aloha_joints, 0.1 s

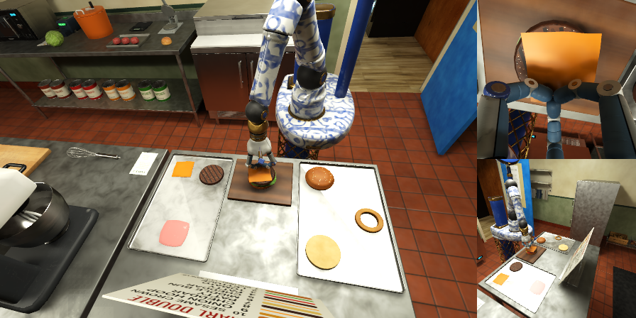R joints 34 20 3 133 7 24 69, 364 -166 60, 9 2 -100, -29 -96 -5, 3, tips 0 -14 126, 8 0 122, -6 0 122. Torso joints 578. Base. Camera 911 -71 755, -62 -20 -75, -19 98 -10
[0.590, 0.352, 0.046, 2.317, 0.123, 0.414, 1.205, 0.02, 0.000, -0.014, 0.126, 0.008, 0.000, 0.122, -0.006, 0.000, 0.122, 0.578, 0.000, 0.000, 0.000]

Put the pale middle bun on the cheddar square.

[0.654, 0.315, 0.088, 2.349, 0.175, 0.390, 1.133, 0.22, 0.000, -0.029, 0.133, 0.025, 0.013, 0.132, -0.025, 0.014, 0.133, 0.578, 0.000, 0.000, 0.000]
